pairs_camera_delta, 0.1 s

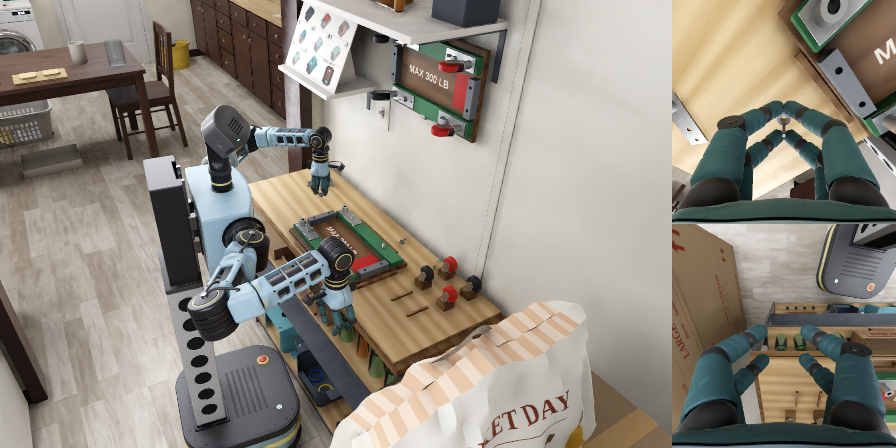R 0 253 1342, 0 82 57, -51 -49 71, 33, tips 19 -25 131, 19 25 131, -19 25 131, -19 -25 131. L -58 -126 1997, -1 82 57, -24 55 -80, 0, tips 19 7 131, 19 -8 131, -19 -7 131, -19 7 131. Base. Camera 1129, 1 -82 -57

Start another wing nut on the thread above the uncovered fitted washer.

R: position x=+0 y=+0 z=+0 rotation rx=+0.1 ry=+0.0 rz=+0.0 thumb thumb_x=+0 thumb_y=-1 thumb_z=+0 index index_x=+0 index_y=+0 index_z=+0 middle middle_x=+0 middle_y=+0 middle_z=+0 ring ring_x=+0 ring_y=+0 ring_z=+0 | L: position x=+61 y=+29 z=-51 rotation rx=-0.5 ry=+0.7 rz=-0.1 thumb thumb_x=+0 thumb_y=-9 thumb_z=-4 index index_x=+0 index_y=+14 index_z=-7 middle middle_x=+0 middle_y=+11 middle_z=-5 ring ring_x=+0 ring_y=-11 ring_z=-5 | base forward=+0 left=+0 turn_left=+0.0
